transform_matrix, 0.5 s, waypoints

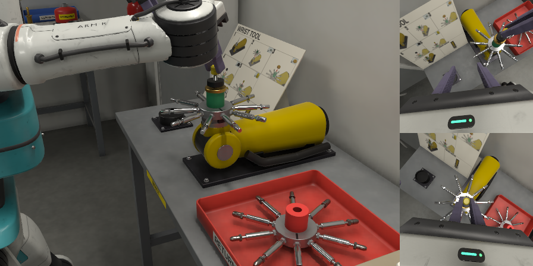R 547 -13 286, 38 17 -91, 41 -91 0, 20. L 509 189 324, 42 -21 -88, -44 -90 1, 66. Camera 117 -881 581, 37 82 -44, 91 -42 -3
right matrix: 0.831 0.407 0.379 0.547 0.371 -0.913 0.167 -0.013 0.414 0.002 -0.910 0.286; gripper: 0.020
left matrix: 0.794 -0.442 0.418 0.509 -0.387 -0.897 -0.213 0.189 0.469 0.007 -0.883 0.324; gripper: 0.066

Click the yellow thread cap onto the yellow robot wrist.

right matrix: 0.831 0.407 0.379 0.548 0.371 -0.913 0.167 -0.014 0.414 0.002 -0.910 0.275; gripper: 0.000
left matrix: 0.793 -0.443 0.417 0.509 -0.389 -0.896 -0.213 0.189 0.469 0.007 -0.883 0.324
